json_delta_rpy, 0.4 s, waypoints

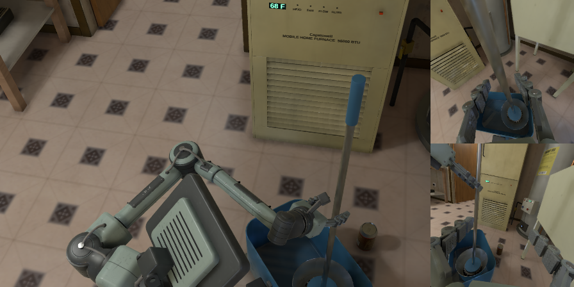R 370 -482 680, 89 44 -7, 44 -90 -2, 116. L 505 -261 736, 78 -27 -57, -33 -94 0, 57. Camera -236 -427 1898, 53 37 -76, 49 -87 -9

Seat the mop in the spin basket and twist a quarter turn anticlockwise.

{"right": {"position": {"x": -0.2, "y": 0.2, "z": 1.3}, "rotation": {"roll": 0.0, "pitch": -0.1, "yaw": 0.0}}, "left": {"position": {"x": -66.3, "y": 46.6, "z": 8.9}, "rotation": {"roll": 0.2, "pitch": 0.2, "yaw": 0.0}, "grip": 0.91}}
